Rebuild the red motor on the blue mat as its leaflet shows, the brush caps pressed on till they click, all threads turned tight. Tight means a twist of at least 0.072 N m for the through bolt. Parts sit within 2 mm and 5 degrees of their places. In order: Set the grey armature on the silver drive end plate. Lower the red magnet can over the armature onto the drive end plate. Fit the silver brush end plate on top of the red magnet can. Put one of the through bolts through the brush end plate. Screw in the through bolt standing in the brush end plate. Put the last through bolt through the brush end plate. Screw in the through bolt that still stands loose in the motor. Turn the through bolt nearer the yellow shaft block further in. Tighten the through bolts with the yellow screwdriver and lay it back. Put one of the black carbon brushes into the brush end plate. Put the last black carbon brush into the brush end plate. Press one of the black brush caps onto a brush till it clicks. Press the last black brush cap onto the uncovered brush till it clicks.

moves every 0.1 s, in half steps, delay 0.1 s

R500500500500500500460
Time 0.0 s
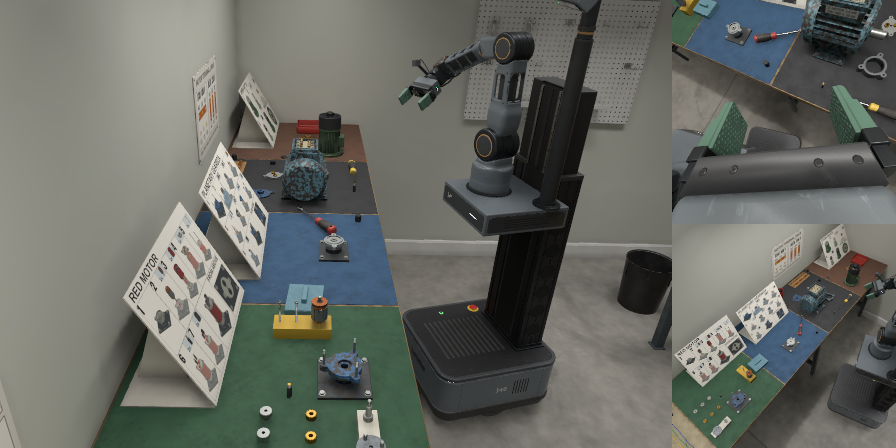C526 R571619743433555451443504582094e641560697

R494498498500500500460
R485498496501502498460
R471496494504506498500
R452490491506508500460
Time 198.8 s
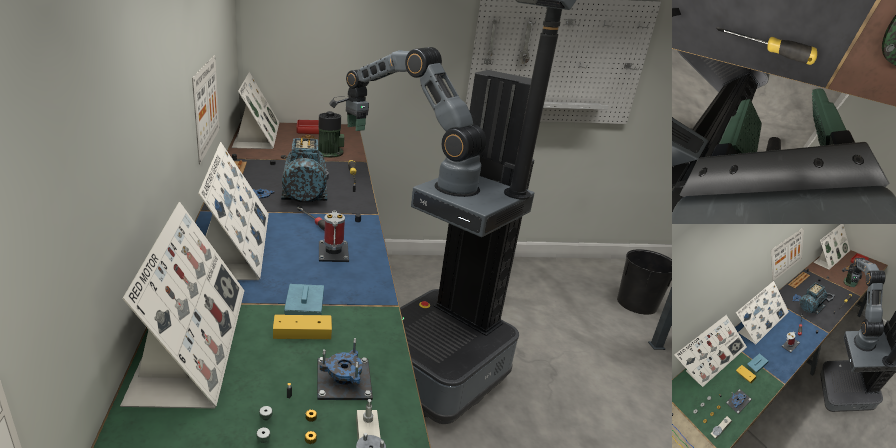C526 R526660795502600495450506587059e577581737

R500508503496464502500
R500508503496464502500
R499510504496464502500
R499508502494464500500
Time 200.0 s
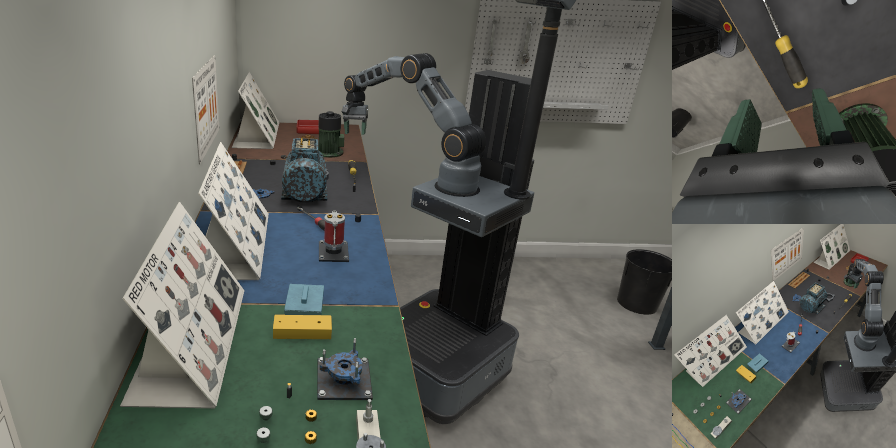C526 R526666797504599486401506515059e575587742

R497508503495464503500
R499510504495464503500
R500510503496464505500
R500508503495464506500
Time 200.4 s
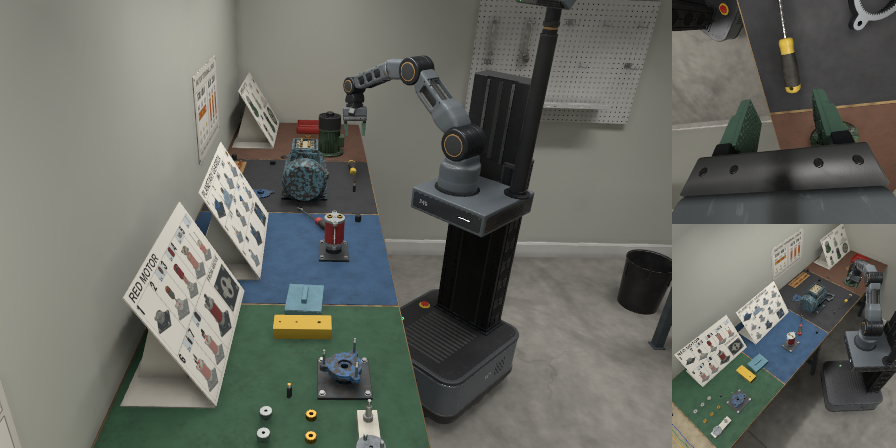C526 R526668798505599484400503491059e574589744

R499508504495464506500
R499508504495464506500
R499508502495464506500
R499510502495464506500
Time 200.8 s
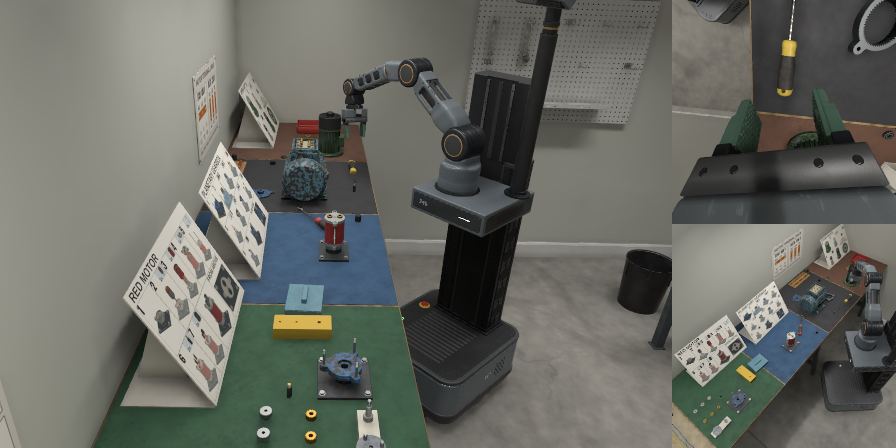C526 R525670799505598481407497463059e573592745

R499510504495464506500
R499508504495464506500
R500508503494464508500
R499508502495466509500
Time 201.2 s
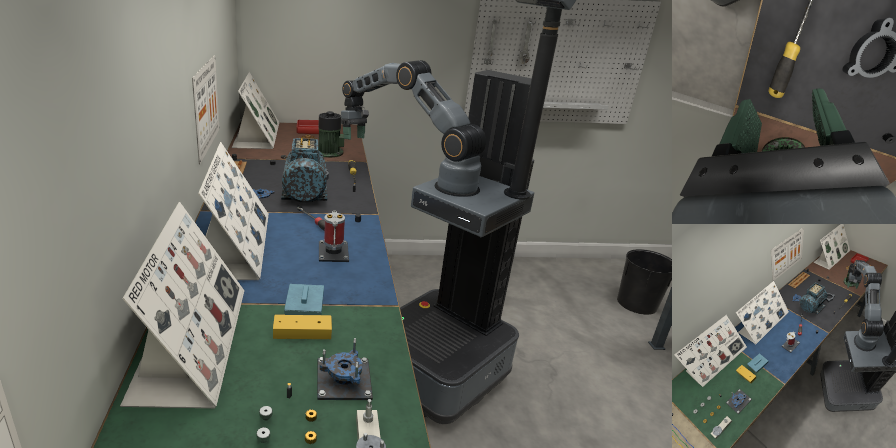C526 R525672800505597478421490439059e572594747

R499508502496466507500
R500510503496464507500
R499510504495464509500
R499508504495466509500
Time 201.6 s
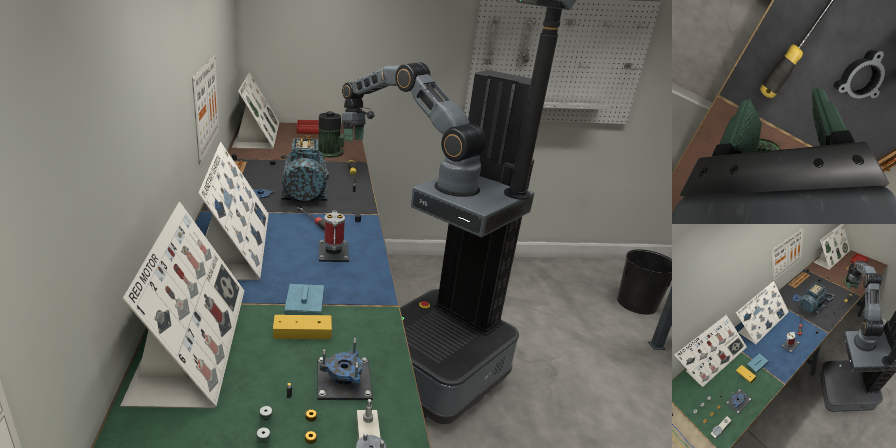C526 R525674800505597476445482419059e571596749

R499508502495466509500
R499508502495464509500
R499508504495464509500
R499508504495466509500
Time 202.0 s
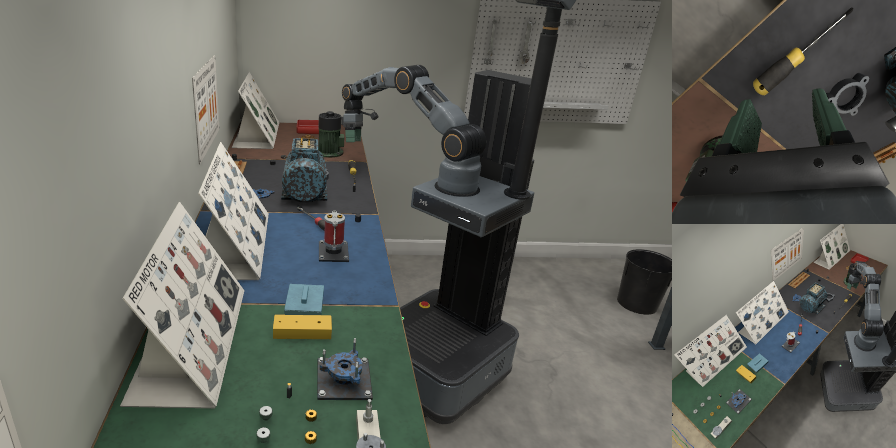C526 R525676801505596473470476408059e571599750

R500510503495466509500
R500510503494464510500
R499508502494464510500
R497508503495466512500
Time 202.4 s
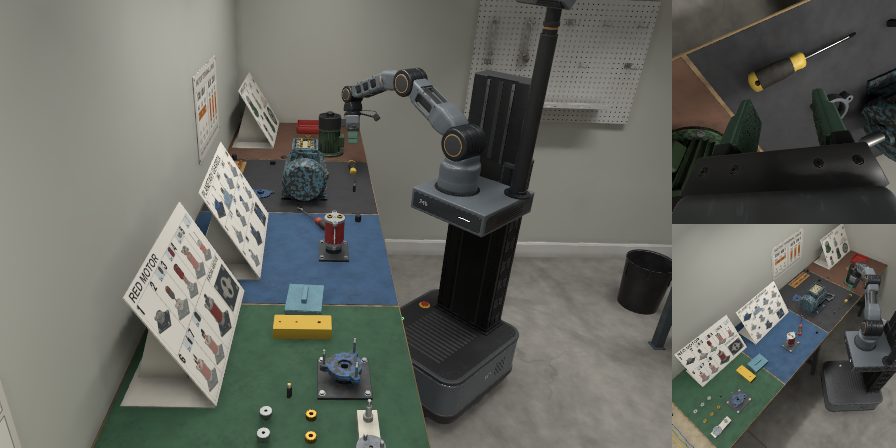C526 R525678801505595471495471404059e570602752

R499510504497466510500
R500508503497466510500
R500508503495466512500
R500508503495466512500
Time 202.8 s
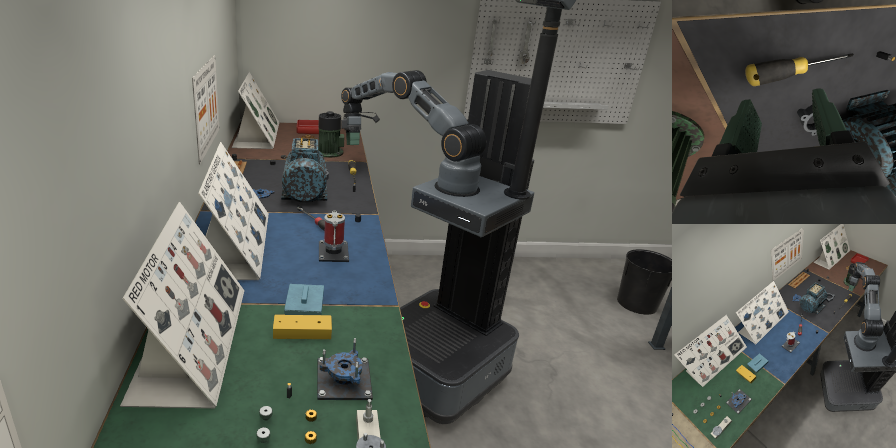C526 R524680802505595469523469408059e570604753

R499510504495466512500
R497508503495466512500
R497510503495466512500
R499508502495466512500
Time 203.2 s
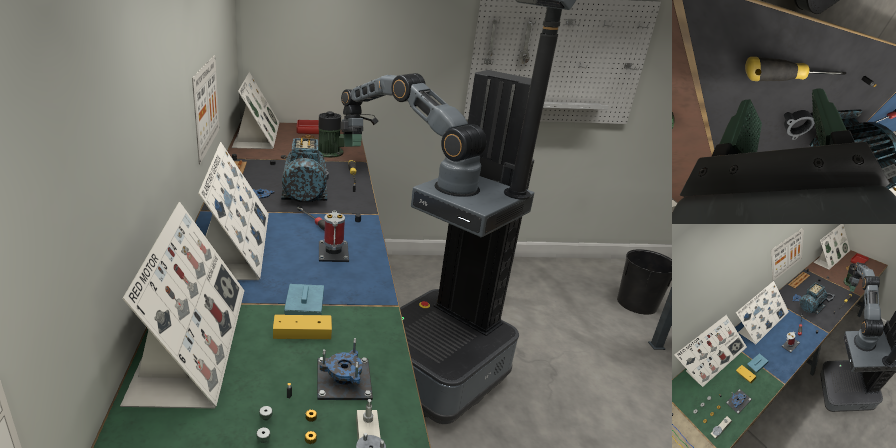C526 R524682803504594467549469419059e569607754

R500508503495466512500
R499510504497466513500
R499510504496466515500
R499508502496466515500
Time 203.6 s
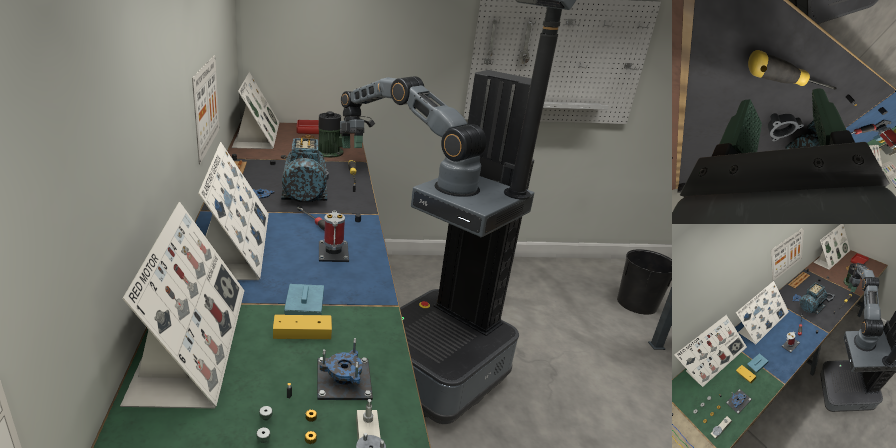C526 R524684804504593464572473436059e569610756

R499508502497468513500
R499504502498480506500
R502500501499494502500
R500500500
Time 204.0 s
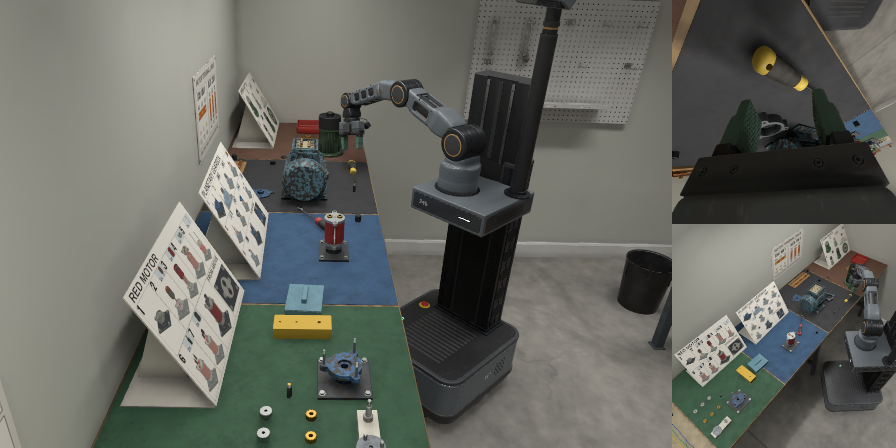C526 R524685804504593463582476449059e569612756

hold
R500502500500498500500
R499504502498486506500
R499506504497472513500
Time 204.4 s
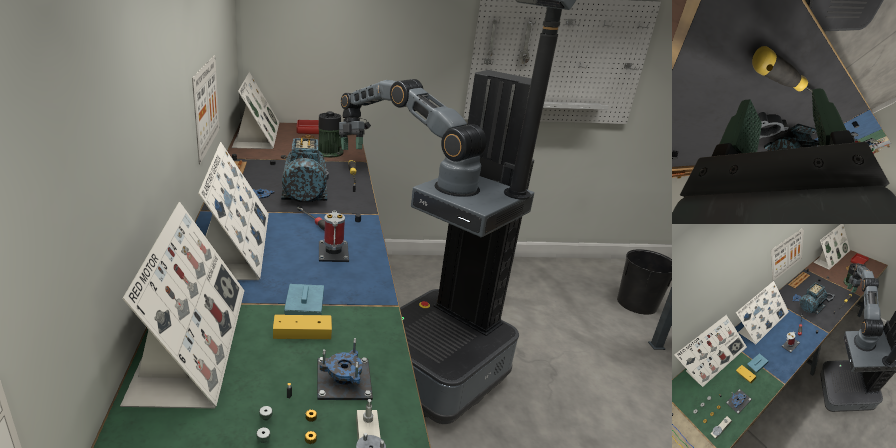C526 R524686804504593463585477453059e569613757

R499508504497468513500
R499508502497466513500
R499510502497466516500
R500510503496468515500
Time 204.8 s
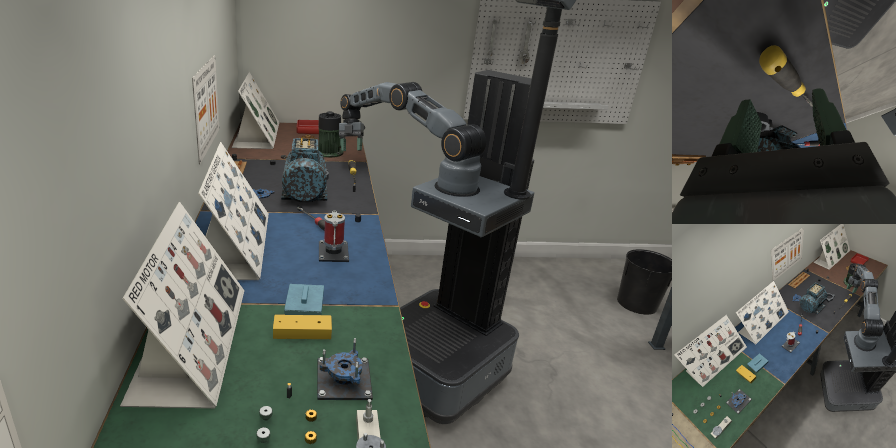C526 R523688805503592461596487477059e568616758

R500506503497472513500
R497506503498478512500
R500506503498482509500
R500504503499484507500
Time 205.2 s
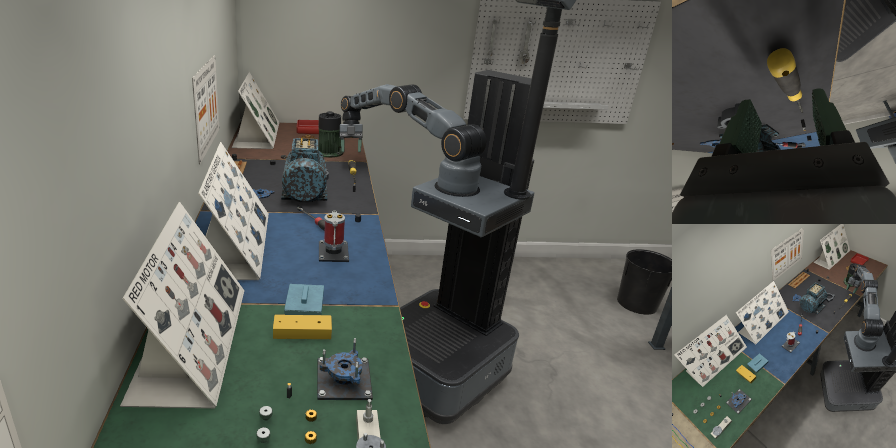C526 R523689806502592460600495495059e568618759

R499502502499484507500
R500504500499484507500
R500504500499490504500
hold
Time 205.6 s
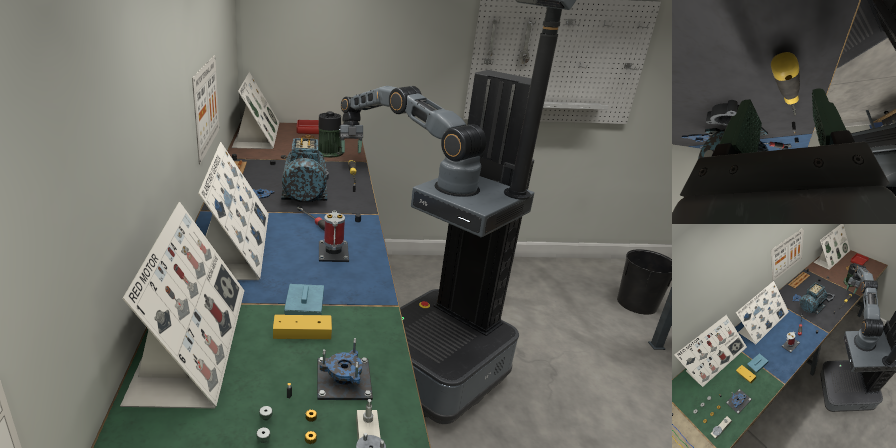C526 R523690806502591460600500506059e568619759

hold
R501504496
R502510491500502500500
R504520483500504500500
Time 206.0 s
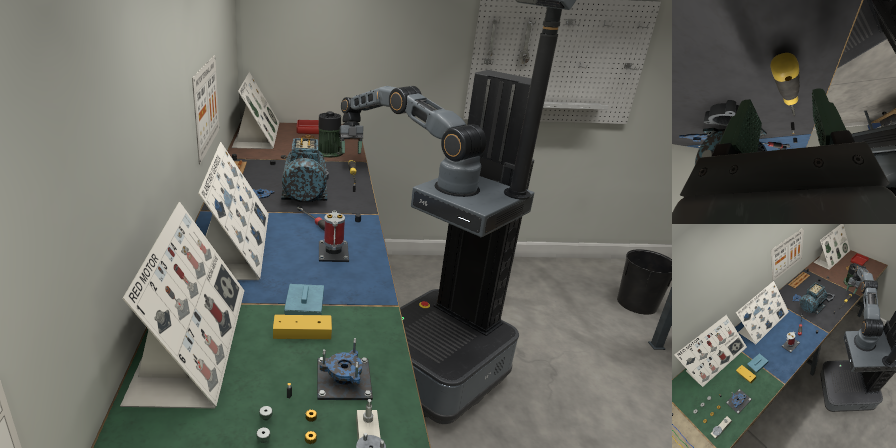C526 R524692804502591459600500505059e568619759

R506528474
R506534471500504500500
R505536475
R504534480
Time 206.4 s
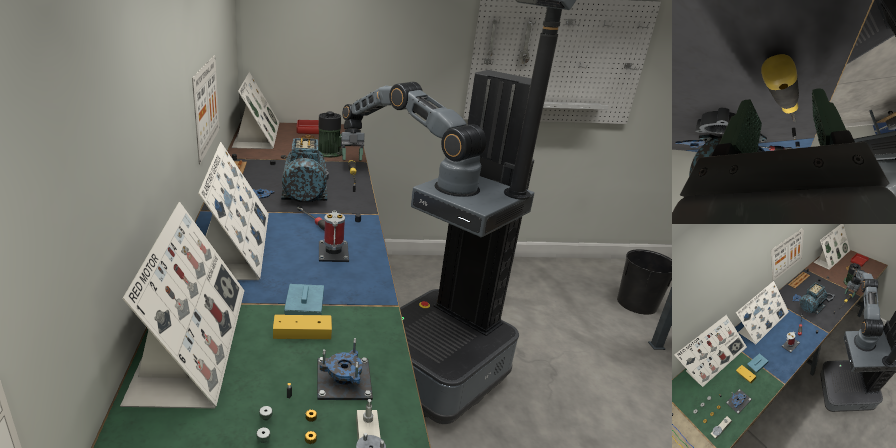C526 R525698799501591459600500503059e568615757

R501532483
R500524487
R501516493
R501508496
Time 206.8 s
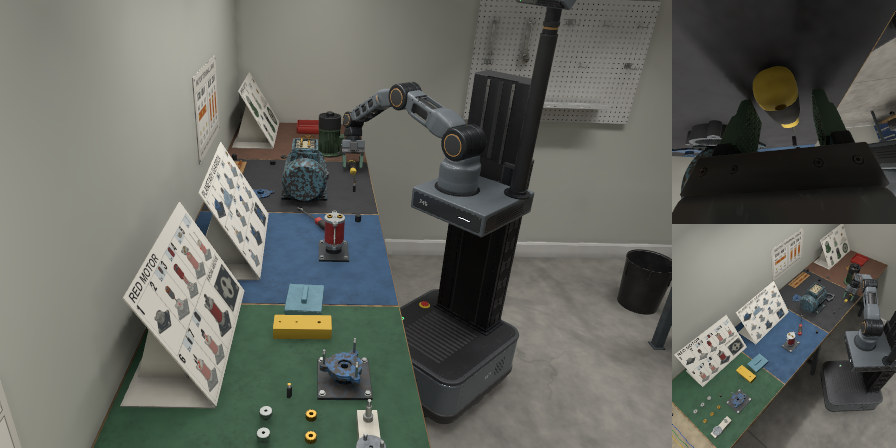C526 R525704796501591459600500503059e568615757

hold
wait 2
R500500500
R500504500
R500506500
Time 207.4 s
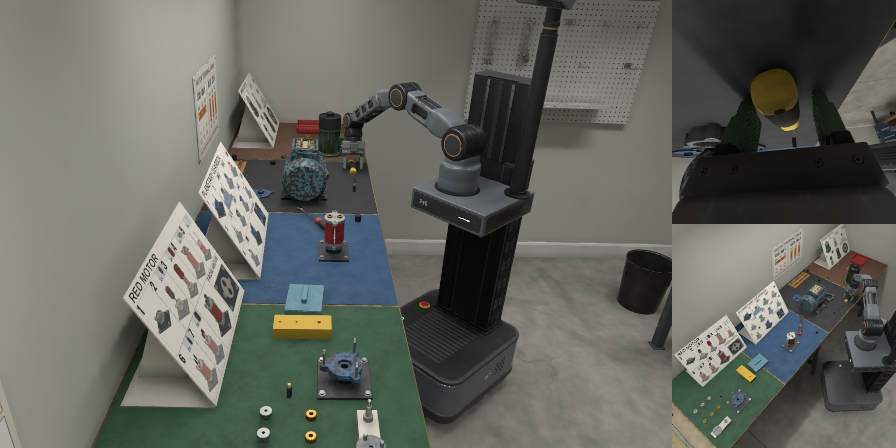C526 R525705796501591459600500503059e568615757

R500506500
R500500500 B500500500
hold
hold
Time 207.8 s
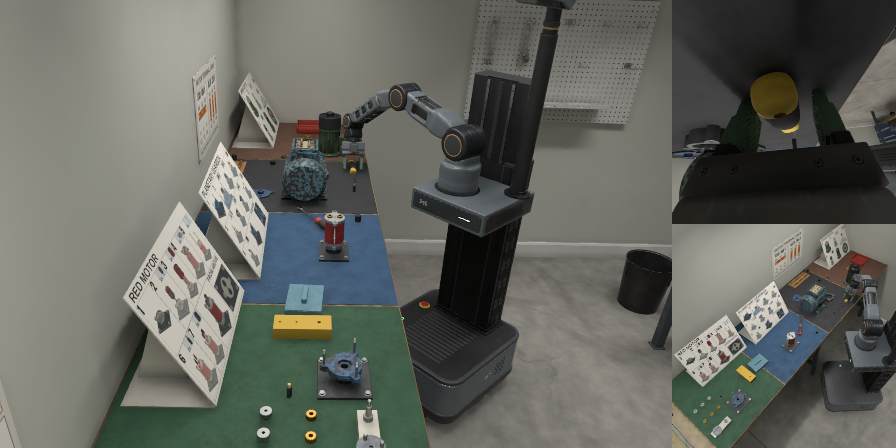C526 R525705796501591459600500503059e567616757

hold
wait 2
R500498500
R500496500500500500460
R500496500500500500460
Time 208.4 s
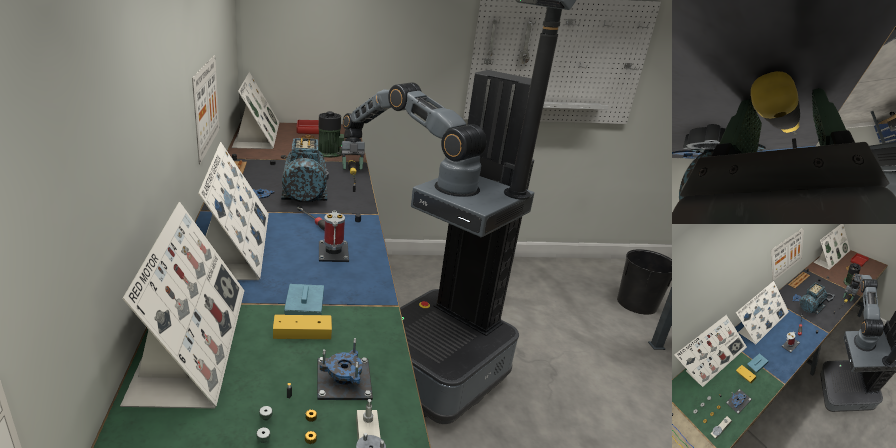C526 R525704796501591459600500503059e568615757

R500498500500500500460
R500500500500500500460
R500500500500500500460
R500500500500500500462
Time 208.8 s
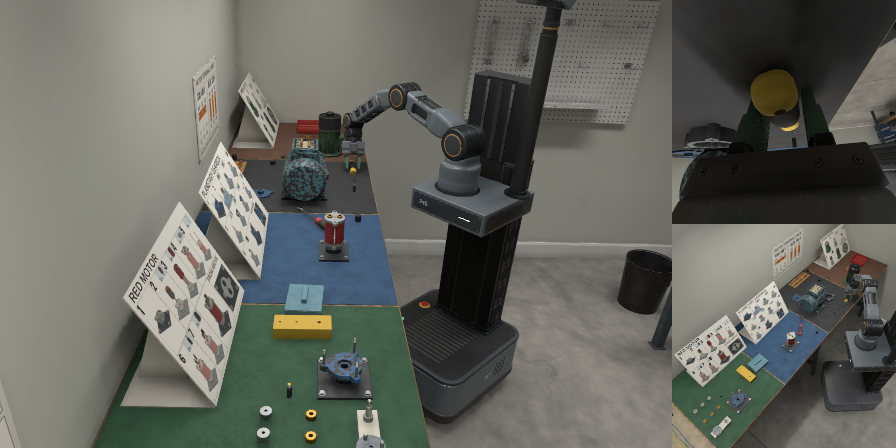C526 R525704796501591459600500503033e568615757

hold
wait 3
R500488500
R498470499
R500444497
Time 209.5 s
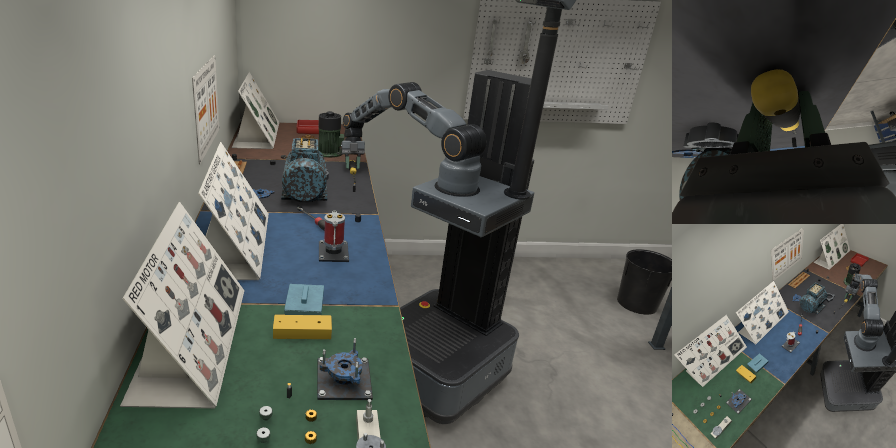C526 R525702796501591459600500503033e568613756

R499422492
R498412475508498499500
R496412455518496500500
R495414441521494500500
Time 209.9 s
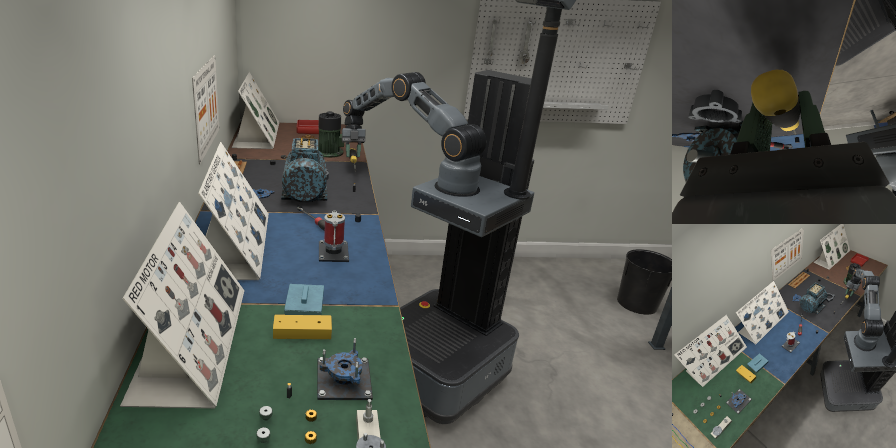C526 R524683791501594466600500504033e571596748

R493418437521492503500
R492420435521490503500
R493420437523490501500
R493420437524490502500
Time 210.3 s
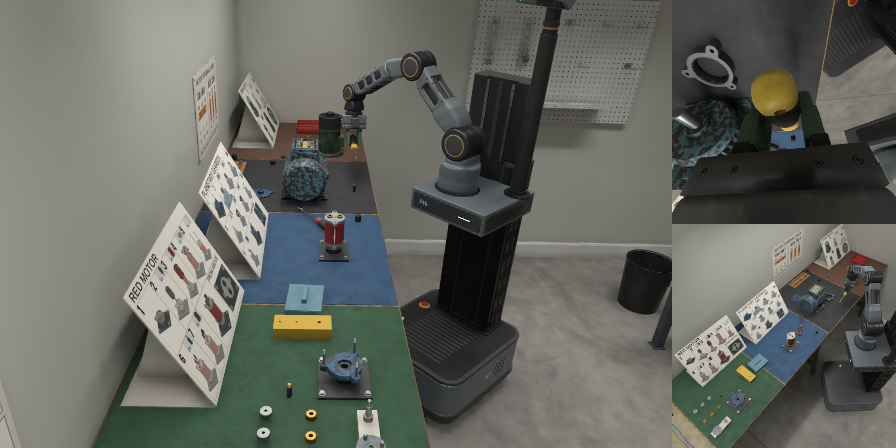C526 R523667778502598481599500510033e577578731

R492420435523488504500
R491424430523488504500
R491428427523488504500
R489434423522484505500
